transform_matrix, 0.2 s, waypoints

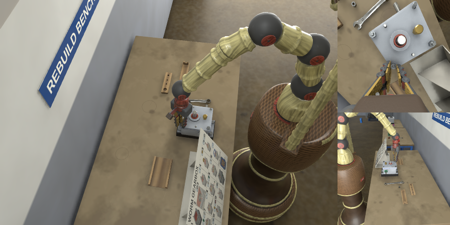R 463 317 150, 0 0 -100, -99 11 0, 16. Base. Camera 61 962 1465, 32 -43 -85, -84 -54 -4
matrix: -0.115 -0.993 0.001 0.463 -0.993 0.115 0.005 0.317 -0.005 -0.001 -1.000 0.150; gripper: 0.016
base: 0.000 0.000 0.000

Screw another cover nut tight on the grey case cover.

matrix: -0.124 -0.992 0.002 0.464 -0.992 0.124 0.006 0.317 -0.007 -0.002 -1.000 0.151; gripper: 0.031
